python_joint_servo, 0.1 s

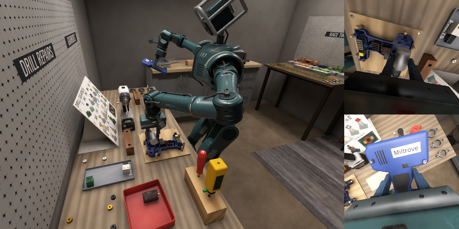R joints 106 62 -84 131 87 -92 -112, 405 -223 300, 41 0 -91, 0 -100 0, 57. L joints 70 80 -83 118 85 -75 145, 371 338 100, 4 -12 -99, 96 29 0, 35. Torso joints 426. Base. Camera 300 984 592, -2 -87 -50, -100 1 3
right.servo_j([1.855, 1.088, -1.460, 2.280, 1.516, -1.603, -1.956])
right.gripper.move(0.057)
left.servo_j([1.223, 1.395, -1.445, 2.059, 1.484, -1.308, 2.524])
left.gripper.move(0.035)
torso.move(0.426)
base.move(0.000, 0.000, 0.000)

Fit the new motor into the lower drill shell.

right.gripper.move(0.047)
left.servo_j([1.214, 1.392, -1.449, 2.056, 1.476, -1.298, 2.523])
left.gripper.move(0.000)
